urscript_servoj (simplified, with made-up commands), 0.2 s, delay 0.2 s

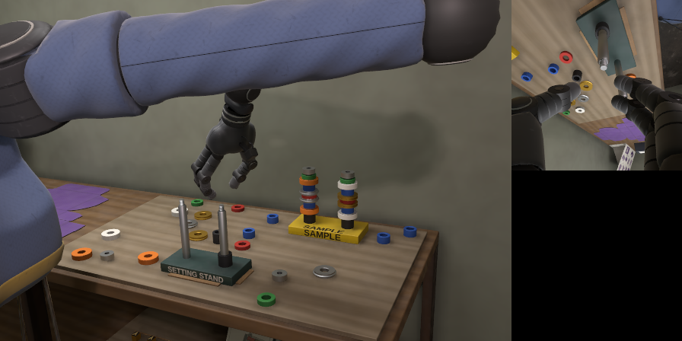R joints 114 74 -114 139 -60 -1 9, 554 -284 234, 24 36 -90, -82 57 0, 44, tips 0 -34 176, 15 33 178, -15 32 178. Torso joints 783. Base. Camera -484 -818 612, 88 38 -29, 38 -92 -5
servoj([1.9868, 1.2979, -1.9922, 2.4318, -1.0411, -0.0110, 0.1584])
rq_move(182)
set_thumb([0.000, -0.034, 0.176])
set_index([0.015, 0.033, 0.178])
set_middle([-0.015, 0.032, 0.178])
set_torso([0.783])
set_base([0.000, 0.000, 0.0000])

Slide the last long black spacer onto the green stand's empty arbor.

servoj([1.9018, 1.1238, -2.0155, 2.2941, -0.9386, -0.0598, 0.1630])
rq_move(183)
set_thumb([0.000, -0.033, 0.176])
set_index([0.015, 0.033, 0.177])
set_base([0.000, 0.000, -0.0009])
